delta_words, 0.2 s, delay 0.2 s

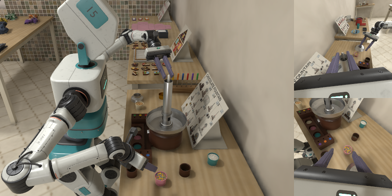R -1 766 737, 42 78 47, 75 0 -66, 78. L 103 508 1065, 32 50 -80, -93 0 -37, 30. Base. Camera 910, 0 51 86, 100 0 0

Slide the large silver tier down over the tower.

R left 16 down 16 near 97 tipaway 4 cw 9 tipright 4 L left 3 up 10 away 51 tipaway 2 ccw 2 tipleft 1 B500500500
